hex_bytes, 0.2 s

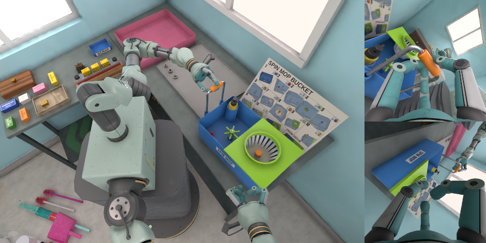R 147 729 157, -9 52 85, 8 -84 53, 9, tips 0 0 147, 16 9 108, -17 9 108. L 96 695 581, 60 3 -80, 0 -100 -4, 12, tips 0 24 146, 4 -7 143, -8 -7 142. Base. Camera 984, -7 86 51, 100 8 0

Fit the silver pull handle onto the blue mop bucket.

800800800800800800EEB8008008008008008008008008007FA7B980380580C7FEFFF800800800800800800800800800800800800
